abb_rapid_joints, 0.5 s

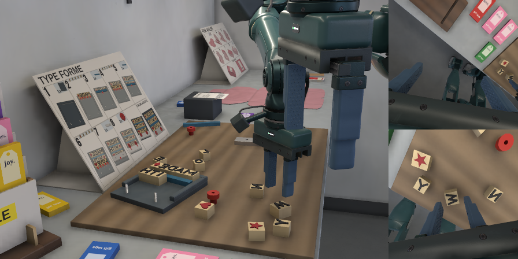R joints 103 28 -111 124 -90 71 61, 334 -74 75, 2 0 -100, 53 -85 1, 40. L joints -21 125 41 118 126 -88 56, 353 270 289, 0 0 -100, 18 -98 0, 110. Torso joints 370. Base. Camera 454 699 430, 5 -95 -30, -100 -4 -3
T_ROB_R: MoveAbsJ [102.5,28.2,-111.2,123.6,-90.0,71.4,61.5], vmax, fine, tool0;
T_ROB_R: g_MoveTo 39.7;
T_ROB_L: MoveAbsJ [-21.0,125.3,41.5,117.5,126.2,-87.6,56.1], vmax, fine, tool0;
T_ROB_L: g_MoveTo 110.0;
Set_torso [369.7];
Set_base [0.0,0.0,0.0];

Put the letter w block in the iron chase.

T_ROB_R: MoveAbsJ [101.1,27.8,-112.0,123.5,-91.8,70.4,63.1], vmax, fine, tool0;
Set_base [-0.1,-0.1,0.0];
